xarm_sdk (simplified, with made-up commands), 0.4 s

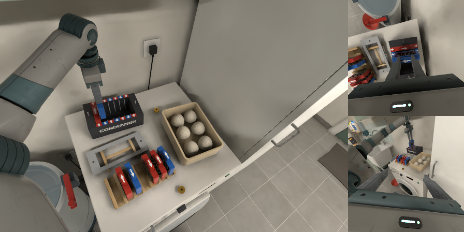R 362 -314 341, 23 87 -43, 85 -40 -34, 128. L 704 461 183, 7 4 -100, 91 40 8, 35. Base. Camera 241 261 701, 59 -14 -79, -4 -99 14
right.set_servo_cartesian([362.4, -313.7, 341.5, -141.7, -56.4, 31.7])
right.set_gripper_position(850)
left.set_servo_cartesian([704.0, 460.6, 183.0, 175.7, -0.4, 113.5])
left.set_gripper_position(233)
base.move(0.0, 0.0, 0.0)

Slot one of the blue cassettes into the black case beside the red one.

right.set_servo_cartesian([362.4, -313.7, 341.5, -141.8, -56.4, 31.8])
left.set_servo_cartesian([699.8, 459.0, 162.5, 175.7, -0.1, 113.4])
left.set_gripper_position(160)
base.move(0.1, -0.1, 0.0)
